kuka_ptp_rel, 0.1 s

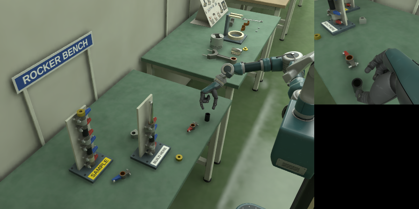R joints 94 76 -108 100 136 -46 -20, 483 -228 813, -28 51 -81, 86 50 1, 25, tips 16 19 124, 15 74 125, 7 43 74, -10 40 66, -22 40 59. Torso joints 542. Base. Camera 102 978 1825, 39 -68 -63, -87 -50 0

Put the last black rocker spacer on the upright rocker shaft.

PTP_REL {A1 -0.05, A2 -0.03, A3 0.00, A4 -0.05, A5 0.04, A6 0.02, A7 -0.07}
GRIP(24.9)
